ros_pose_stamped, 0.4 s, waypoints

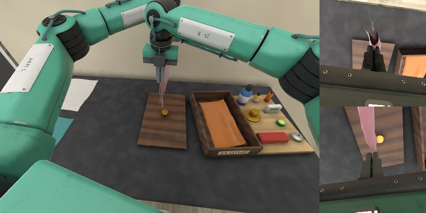R 553 178 202, -1 1 -100, 19 -98 -1, 2. L 742 217 200, 1 0 -100, 18 -98 0, 2. Base. Head 20 46. Camera 133 27 518, 65 24 -72, 34 -94 0
right_pose: {position: {x: 0.5526, y: 0.1776, z: 0.2015}, orientation: {x: -0.995, y: -0.096, z: 0.002, w: 0.005}}
right_gripper: {position: 0.0021}
left_pose: {position: {x: 0.7421, y: 0.2165, z: 0.1999}, orientation: {x: 0.996, y: 0.092, z: 0.004, w: 0.001}}
left_gripper: {position: 0.0023}
base: {forward: 0.0000, left: 0.0000, turn_left: 0.000}
head: {pan: 0.350, tilt: 0.800}

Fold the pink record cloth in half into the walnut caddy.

right_pose: {position: {x: 0.5521, y: 0.1779, z: 0.2017}, orientation: {x: -0.995, y: -0.097, z: 0.003, w: 0.004}}
right_gripper: {position: 0.0000}
left_pose: {position: {x: 0.7419, y: 0.2177, z: 0.1998}, orientation: {x: 0.995, y: 0.095, z: 0.004, w: 0.002}}
left_gripper: {position: 0.0026}
base: {forward: 0.0112, left: -0.0510, turn_left: 0.000}
